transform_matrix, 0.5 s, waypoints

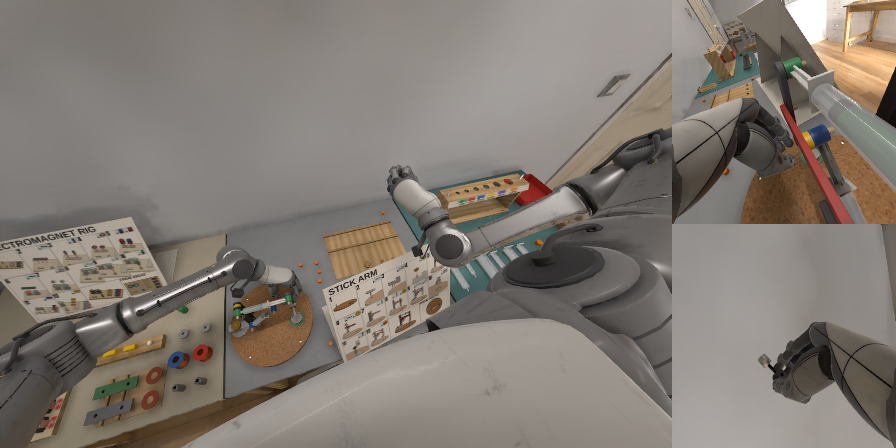R 477 -386 435, 81 -56 -17, 56 66 50, 7, tips 16 36 134, 26 61 135, 7 59 135, -12 46 60. L 419 7 91, -31 5 -95, 14 99 0, 11, tips 16 -37 134, 24 -64 136, 7 -64 135, -11 -65 131. Base. Head -24 52. Camera 123 -33 826, 56 -25 -79, -41 -91 0
right matrix: 0.166 0.560 0.812 0.477 0.506 0.659 -0.557 -0.386 -0.847 0.503 -0.174 0.435; gripper: 0.007; thumb: 0.016 0.036 0.134; index: 0.026 0.061 0.135; middle: 0.007 0.059 0.135; ring: -0.012 0.046 0.060
left matrix: -0.941 0.140 -0.309 0.419 0.132 0.990 0.046 0.007 0.312 0.002 -0.950 0.091; gripper: 0.011; thumb: 0.016 -0.037 0.134; index: 0.024 -0.064 0.136; middle: 0.007 -0.064 0.135; ring: -0.011 -0.065 0.131
base: 0.000 0.000 0.000
head: -0.420 0.908

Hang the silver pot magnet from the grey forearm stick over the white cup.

right matrix: 0.170 0.516 0.840 0.464 0.461 0.712 -0.530 -0.356 -0.871 0.477 -0.117 0.435; gripper: 0.000; thumb: 0.015 0.046 0.130; index: 0.025 0.055 0.133; middle: 0.006 0.055 0.133
left matrix: -0.941 0.140 -0.309 0.419 0.133 0.990 0.045 0.007 0.312 0.002 -0.950 0.091; thumb: 0.017 -0.037 0.134
